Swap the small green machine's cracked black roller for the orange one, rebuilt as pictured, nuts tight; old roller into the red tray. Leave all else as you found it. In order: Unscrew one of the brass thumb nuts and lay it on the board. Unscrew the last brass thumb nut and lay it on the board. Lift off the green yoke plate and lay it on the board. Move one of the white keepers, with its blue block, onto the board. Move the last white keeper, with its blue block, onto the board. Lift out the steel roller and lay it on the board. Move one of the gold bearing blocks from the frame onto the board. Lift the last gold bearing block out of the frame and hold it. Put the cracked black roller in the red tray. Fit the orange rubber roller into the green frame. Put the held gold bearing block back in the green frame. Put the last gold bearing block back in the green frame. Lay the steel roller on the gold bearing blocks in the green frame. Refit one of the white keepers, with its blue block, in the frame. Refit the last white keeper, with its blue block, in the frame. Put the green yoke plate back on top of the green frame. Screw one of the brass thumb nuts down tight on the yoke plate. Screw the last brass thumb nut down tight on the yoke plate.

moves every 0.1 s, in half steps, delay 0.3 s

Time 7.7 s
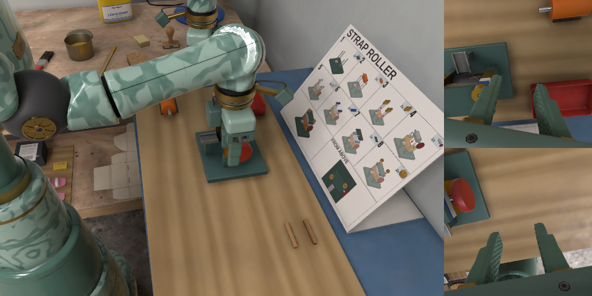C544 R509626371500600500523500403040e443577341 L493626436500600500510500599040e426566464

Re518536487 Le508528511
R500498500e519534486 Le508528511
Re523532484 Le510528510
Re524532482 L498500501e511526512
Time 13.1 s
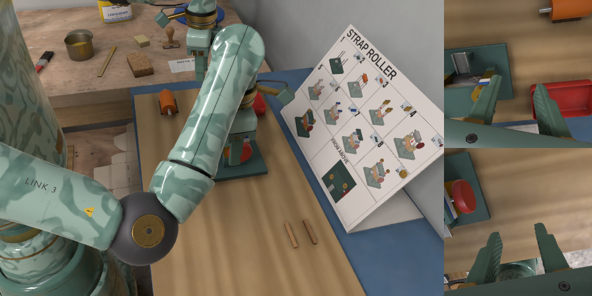C544 R510626371500600500523500403040e479602312 L493626436500600499510501599040e440592481

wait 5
R500500500e504504499 Le504502502
R501502502e504504499
hold
R500498500
hold
hold
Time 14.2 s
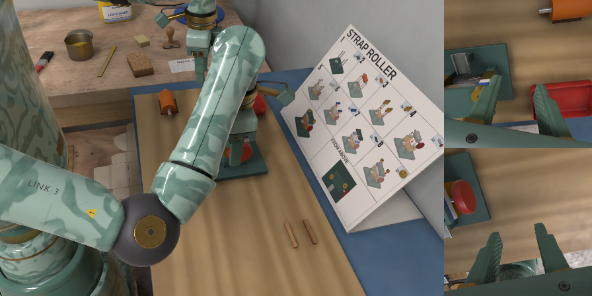C544 R510626371500600500523500403040e479602312 L493626436500600500510501599040e441592481

hold
R520502493502464499500 L516500481500532500500e516496481
R542504487502428499500 L532500459500566500500e531500455
R554506483500410500500 L543502444502586499500e540502436
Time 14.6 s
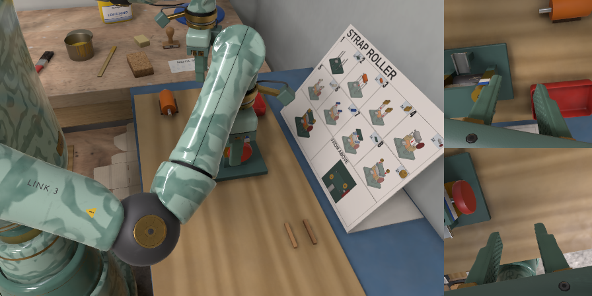C544 R510626371500600500523500403040e479602312 L493626436500600499510501599040e441592481

R557506483500408500500 L546508441502590499500e537506431
R548506487502418499500 L535516457502578499500e523508446
R537504490502434499500 L520522476500558500500e510514466
R521500495499462498500 L507516490500532500500
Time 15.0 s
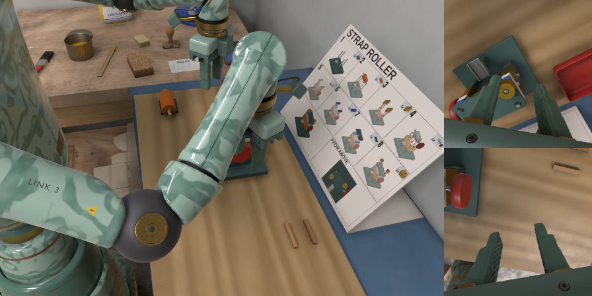C544 R519627368500600500568500427040e480601313 L500627427499600500555500583040e446592473

R507498500499486498500 L500506497499512498500
hold
hold
hold
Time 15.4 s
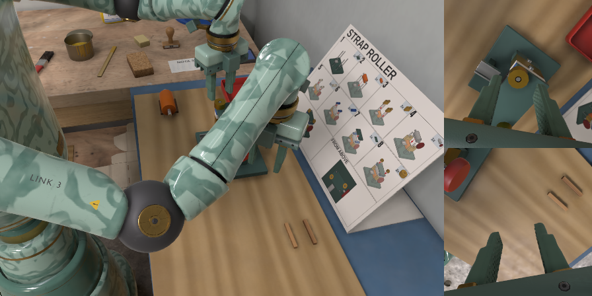C544 R526628366499600500591501459040e481600316 L504630422499600500581501558040e449594465

hold
L500518500
L500536500500498500500
L500538500
L500530500
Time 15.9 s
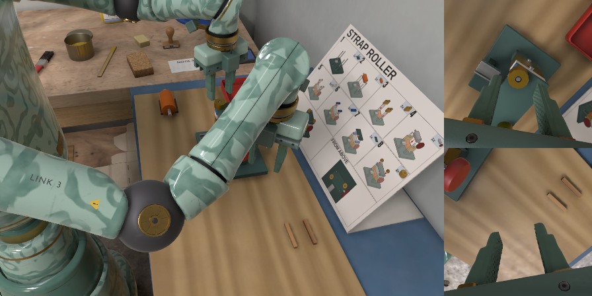C544 R526628366500600500591500459040e481600316 L504630422499600500581501558040e449595465

L497518500
L497506500
hold
L500498500500500500476
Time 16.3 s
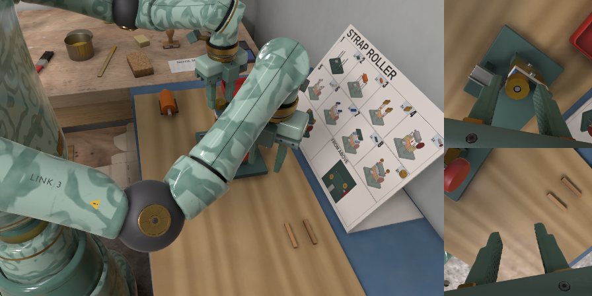C544 R526628366500600500591500459040e481600316 L504638422499600500581501559040e447600463

hold
hold
hold
hold
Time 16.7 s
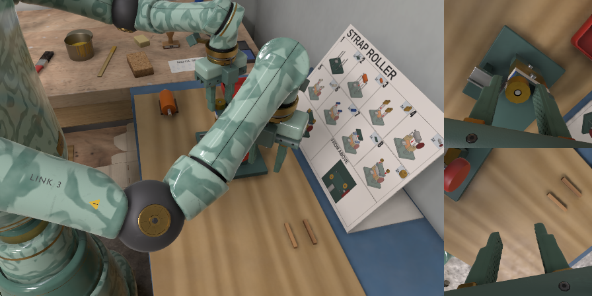C544 R526628366500600500591500459040e481600316 L504639422499600500581501559026e447600463

hold
hold
hold
hold
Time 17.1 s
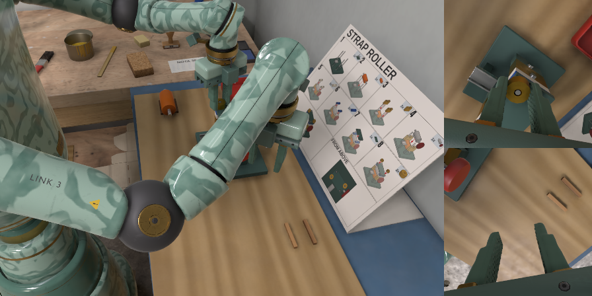C544 R526628366500600500591500459040e481600316 L504639422499600500581501559025e447600463

hold
L500498500502450499500
L500498500502400499500
L500498500500380500500
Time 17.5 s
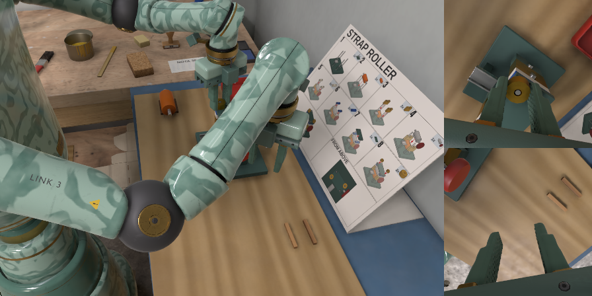C544 R526628366500600500591500459040e481600316 L504639422499600500581501559025e447600463

L500498500500380500500
L500498500500380500500e504482509
L500498500500380500500
L500498500500378500500
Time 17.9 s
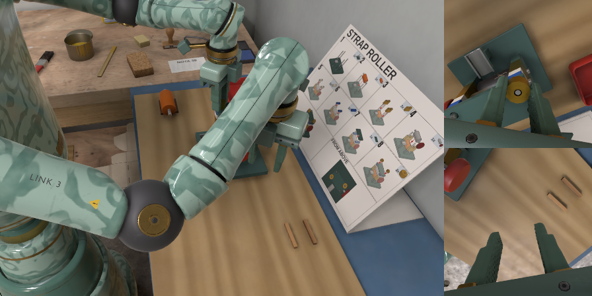C544 R526628366500600500591500459040e481600316 L504639422499600500535501594025e448597465

L500498500500380500500
L500498500500380500500
L498498501500380500500
L498498501500378500500e502484506
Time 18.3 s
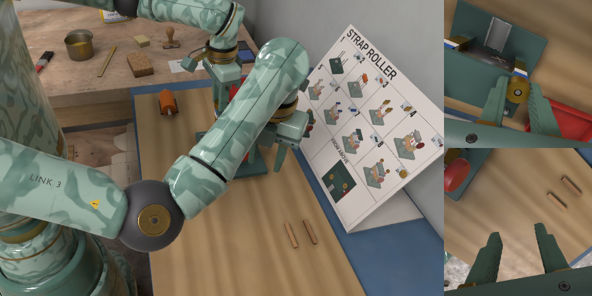C544 R526628366500600500591500459040e481600316 L504639422499600500449500586025e449593468

L498498501500378500500
L500498500500380500500
L500498500500380500500
L498498501500378500500
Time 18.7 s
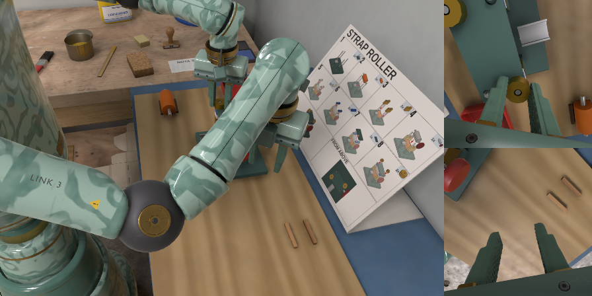C544 R526628366500600500591500459040e481600316 L504638422499600500401500514025e449588469

L498498501500378500500
L497498500500380500500
L497500500500380500500
L497500500500380500500
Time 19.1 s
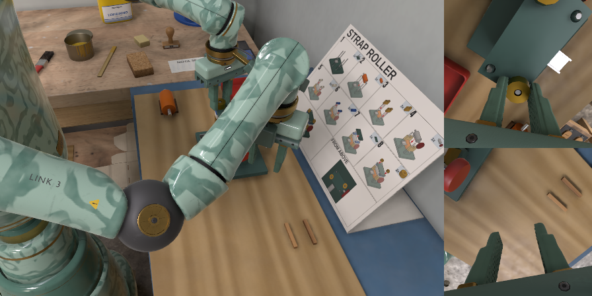C544 R526628366500600500591500459040e481600316 L504638422500600500427499432025e450583470

L497500500500380500500
L497500500500380500500
L497500500500378500500
L497500500500378500500
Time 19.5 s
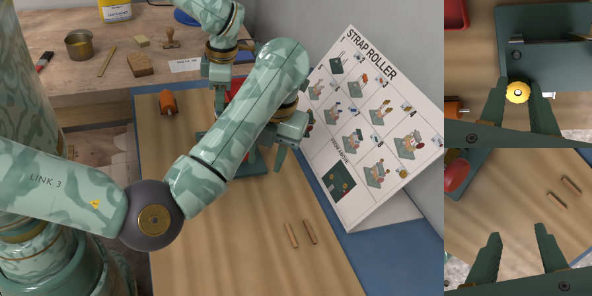C544 R526628366500600500591500459040e481600316 L504638422500600500508500400025e451578471

L497500500500388500515e501484502
L497500500500430500513
L500498500502474499500
hold
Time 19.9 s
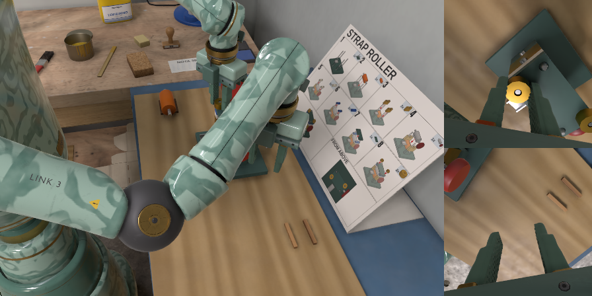C544 R526628366500600500591500459040e481600316 L504638422500600500583500444025e452572471

L499498498500508500500
L497500500500550500500
L498500501500596500500
L500500500500618500500
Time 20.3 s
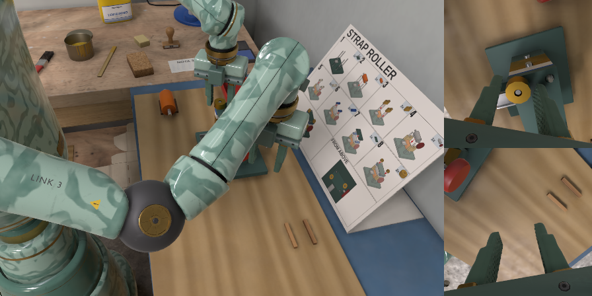C544 R526628366500600500591500459040e481600316 L504638422500600500596500473038e452571471

L500498500500620500500
L500498500500620500500
L497500500500622500500
L497500500500622500500
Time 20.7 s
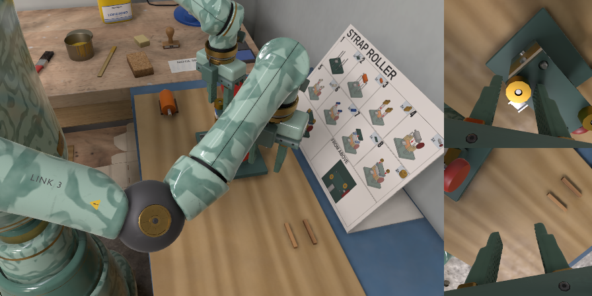C544 R526628366500600500591500459040e481600316 L504638422500600500565500424038e452575471

L500500500500620500500
L500500500500620500500
L499498498500620500500
L499498498502620499500
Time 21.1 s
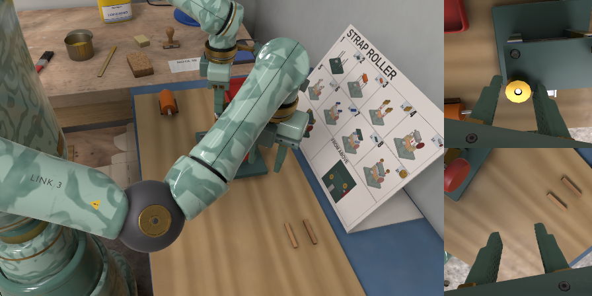C544 R526628366500600500591500459040e481600316 L504638422500600499482499402038e451580472

L500500500502620499500
L498500501500622500500e496528491
L498500501500622500500
L499500498500620500500
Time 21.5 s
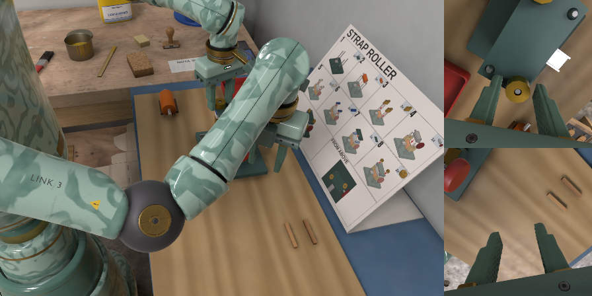C544 R526628366500600500591500459040e481600316 L504638422499600499412499453038e450584471

L499500498502620499500
L500498500502620499500
L500498500500620500500
L498500501500622500500
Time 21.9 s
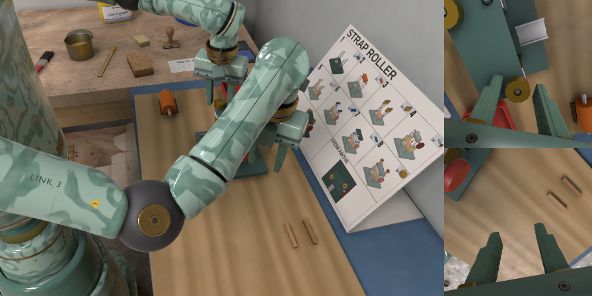C544 R526628366500600500591500459040e481600316 L504638422499600499408499539038e449589469

L498500501500622500500e495528486
L499498498500620500500
L499500498500612500478
L500500500499570498500
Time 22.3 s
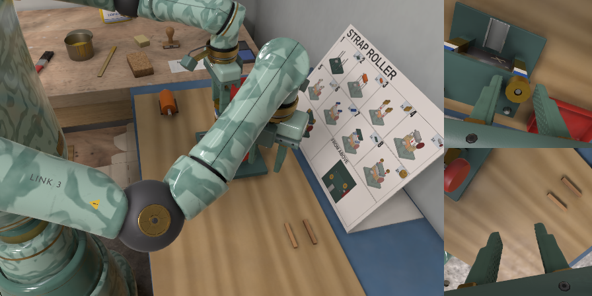C544 R526628366500600500591500459040e481600316 L504638422499600500474500596038e449593467

L500500500499526498500
hold
L500500500500492500500
L500500500500450500500
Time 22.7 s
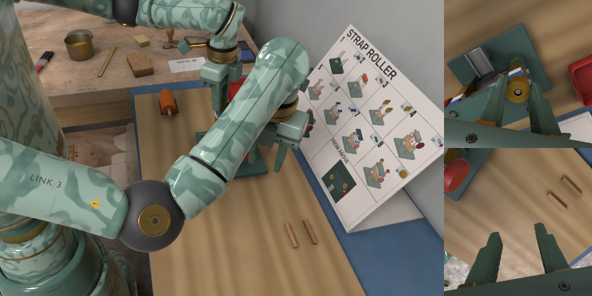C544 R526628366500600500591500459040e481600316 L504638422499600500546500589025e448598465

L500500500500404500500
L500500500500382500500
L500500500500380500500
L498500501500380500500e503484510
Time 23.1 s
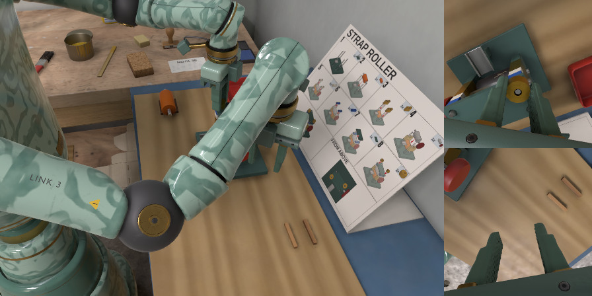C544 R526628366500600500591500459040e481600316 L504638422499600500534500594025e448597465

L498500501500380500500
L500500500500378500500
L500500500500378500500
L500500500500380500500
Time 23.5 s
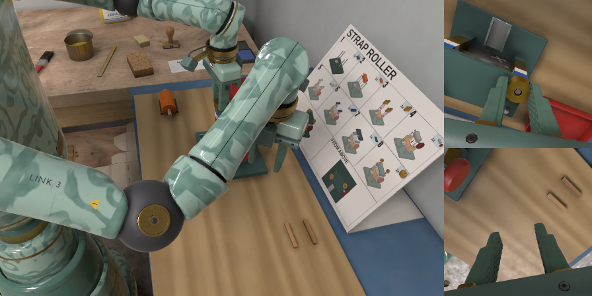C544 R526628366500600500591500459040e481600316 L504638422499600500450500586025e449592467

L498500501500380500500
L498500501500380500500
L497500500500380500500e502484503
L497500500500380500500
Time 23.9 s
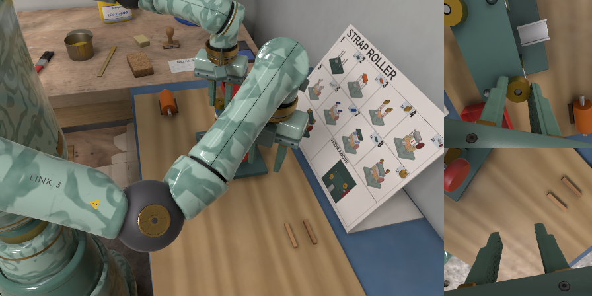C544 R526628366500600500591500459040e481600316 L504638422499600499401499514025e450588469

L497500500500378500500
L497500500500378500500
L497500500500380500500
L497500500500380500500
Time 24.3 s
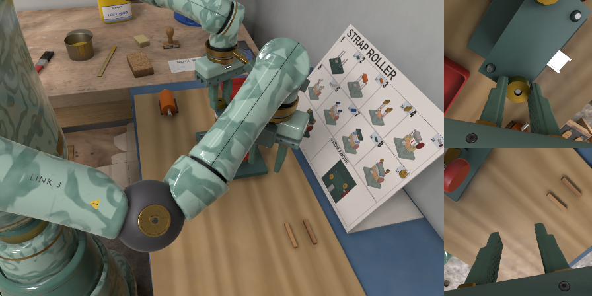C544 R526628366500600500591500459040e481600316 L504638422500600499427499432025e450583471

L497500500500380500500
L497500500500380500500
L497500500500380500500
L497500500500378500500
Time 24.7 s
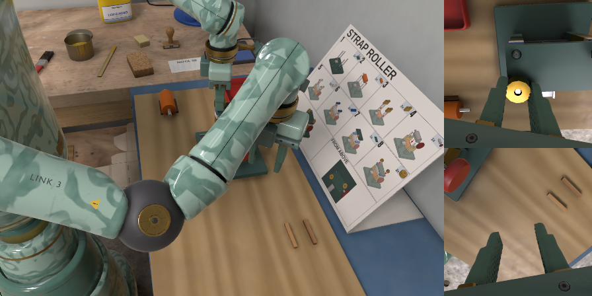C544 R526628366500600500591500459040e481600316 L504638422500600500508500400025e451578471

L497500500500388500515
L497500500500428500513
hold
L500498500
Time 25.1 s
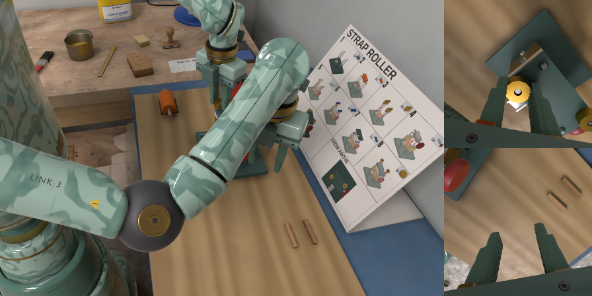C544 R526628366500600500591500459040e481600316 L504638422500600500583500444025e452572471

hold
hold
L499498498500550500500
L499498498500600500500
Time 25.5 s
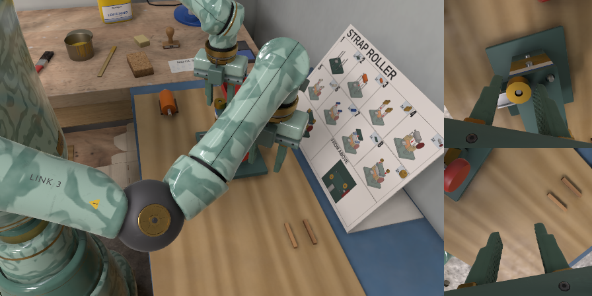C544 R526628366500600500591500459040e481600316 L504638422500600500596500473038e452570471

L500500500500620500500
L500500500500620500500
L498500501500620500500e496532501
L498498501500620500500
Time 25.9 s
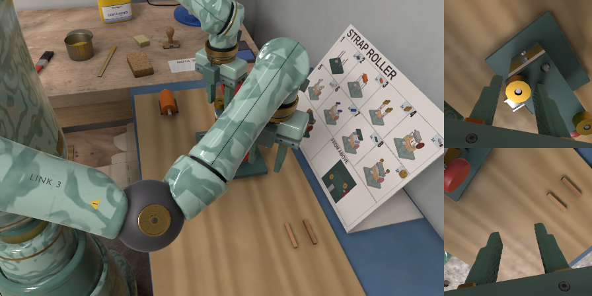C544 R526628366500600500591500459040e481600316 L504638422500600500573500432038e452572471

L498498501500622500500
L500500500500622500500
L499500498500620500500
L499500498502620499500
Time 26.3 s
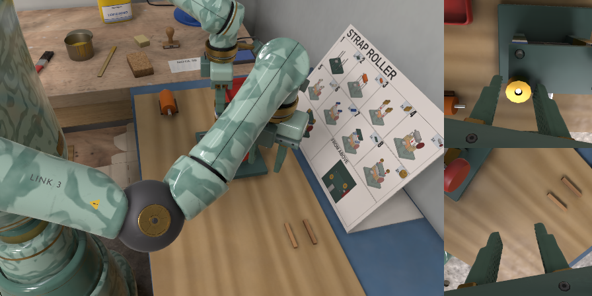C544 R526628366500600500591500459040e481600316 L504638422500600499493499400038e451578471

L499500498502620499500
L499500498500622500500
L500498500500622500500
L498500501500620500500
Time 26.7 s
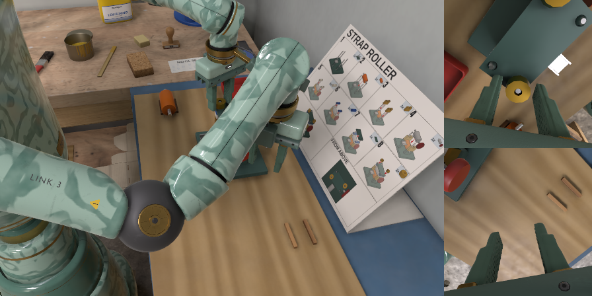C544 R526628366500600500591500459040e481600316 L504638422500600499418499443038e450583471

L498500501500620500500e496528491
L497500500500620500500
L500498500500620500500
L500498500500620497500
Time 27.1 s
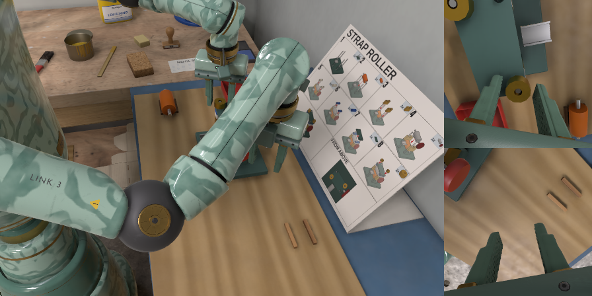C544 R526628366500600500591500459040e481600316 L504638422499600499404499529038e450587469

L499500498499620498500
L499500498500622500500
L500500500502622499500e497524485
L500498500502612499478
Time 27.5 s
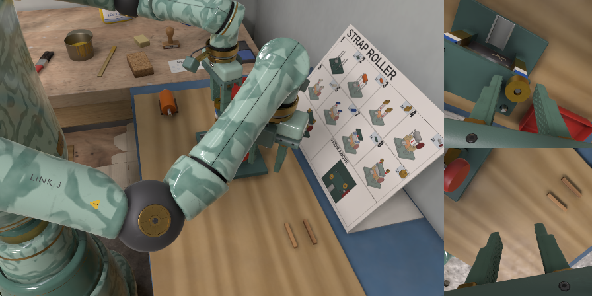C544 R526628366500600500591500459040e481600316 L504638422499600500463500593038e449593467

L498500501500570500500
L498500501500526500500
hold
L499498498
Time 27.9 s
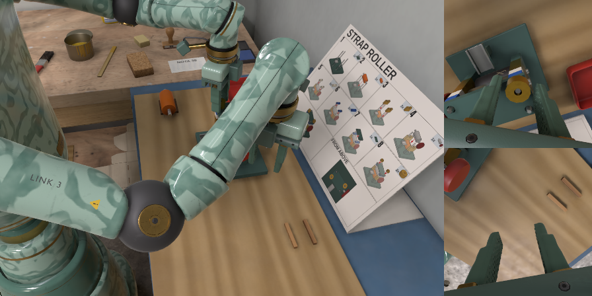C544 R526628366500600500591500459040e481600316 L504638422499600500544500590038e448597465

hold
L500498500500492500500
L500498500500450500500
L500498500500406500500
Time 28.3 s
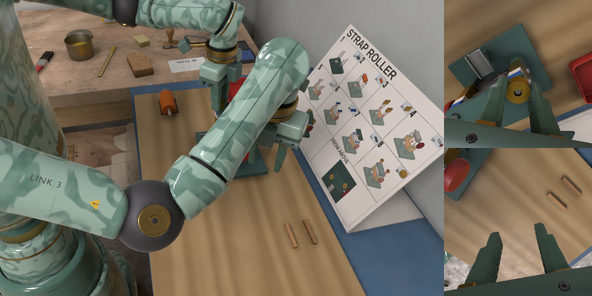C544 R526628366500600500591500459040e481600316 L504638422499600500548500588025e448598465

L500498500500384500500e504482509
L500498500500380500500
L500498500500378500500
L500498500500378500500
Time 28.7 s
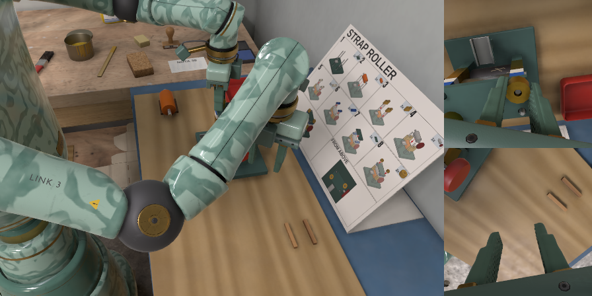C544 R526628366500600500591500459040e481600316 L504638422499600500503500600025e448596466

L500498500500380500500
L500498500500380500500
L498498501500378500500e503482508
L498498501500380500500
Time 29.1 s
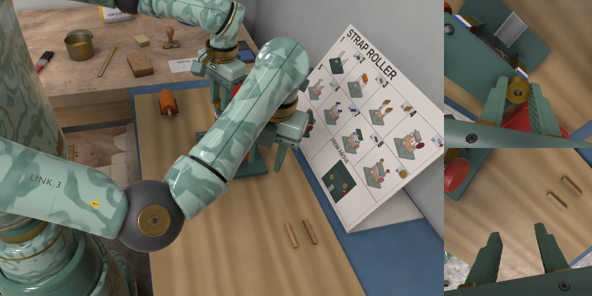C544 R526628366500600500591500459040e481600316 L504638422499600500424499565025e449591468

L498498501500380500500
L498498501500380500500
L498498501500378500500
L498498501500378500500
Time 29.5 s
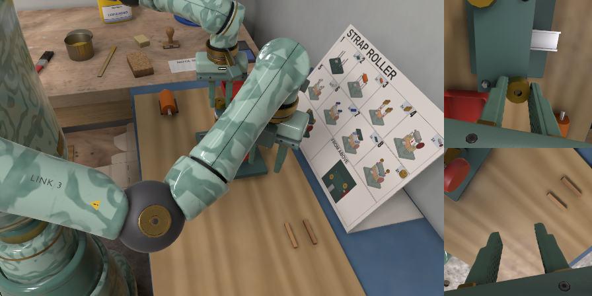C544 R526628366500600500591500459040e481600316 L504638422499600499402499481025e450587470

L498498501500380500500
L498498501500380500500
L497498500500380500500e503482500
L497498500500380500500
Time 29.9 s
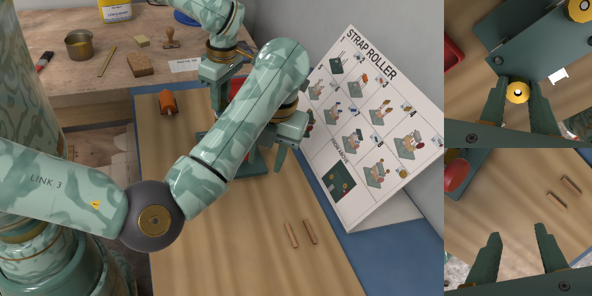C544 R526628366500600500591500459040e481600316 L504638422500600499454499411025e451581471

L497498500500380500500
L497498500500378500500
L497498500500378500500
L497498500500386500514
